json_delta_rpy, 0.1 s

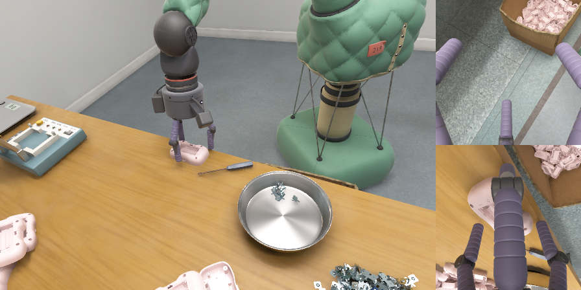R 415 -747 764, 15 -13 -98, -70 69 -20, 80. L 600 49 855, 6 -79 -62, -98 -17 13, 102. Camera 868 -761 1171, -72 12 -68, 29 95 -14

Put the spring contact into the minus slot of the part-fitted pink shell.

{"right": {"position": {"x": 0.0, "y": -0.1, "z": 5.9}}}
